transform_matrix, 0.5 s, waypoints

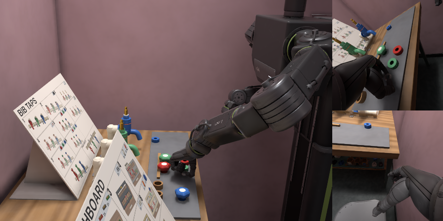R 207 -197 -24, -3 54 -84, 84 -44 -31, 81, tips 13 -10 103, 18 89 104, 3 90 105, -11 90 102, -24 88 86. L 403 135 12, 0 0 -100, -64 77 0, 6, tips 15 -25 90, 15 -51 91, 5 -37 59, -8 -34 53, -18 -33 48. Camera 573 1099 570, -11 -94 -33, -99 10 3
right matrix: 0.543 0.840 -0.027 0.207 0.715 -0.445 0.539 -0.197 0.440 -0.312 -0.842 -0.024; gripper: 0.081; thumb: 0.013 -0.010 0.103; index: 0.018 0.089 0.104; middle: 0.003 0.090 0.105; ring: -0.011 0.090 0.102; little: -0.024 0.088 0.086
left matrix: -0.768 -0.641 0.001 0.403 -0.641 0.768 0.004 0.135 -0.003 0.003 -1.000 0.012; gripper: 0.006; thumb: 0.015 -0.025 0.090; index: 0.015 -0.051 0.091; middle: 0.005 -0.037 0.059; ring: -0.008 -0.034 0.053; little: -0.018 -0.033 0.048

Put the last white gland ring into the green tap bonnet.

right matrix: 0.543 0.839 -0.028 0.207 0.715 -0.445 0.539 -0.197 0.440 -0.313 -0.842 -0.025
left matrix: -0.768 -0.640 0.001 0.403 -0.640 0.768 0.004 0.136 -0.004 0.003 -1.000 0.031; gripper: 0.000; thumb: 0.015 -0.030 0.089; index: 0.016 -0.045 0.090; middle: 0.005 -0.037 0.054; ring: -0.008 -0.034 0.049; little: -0.017 -0.034 0.044
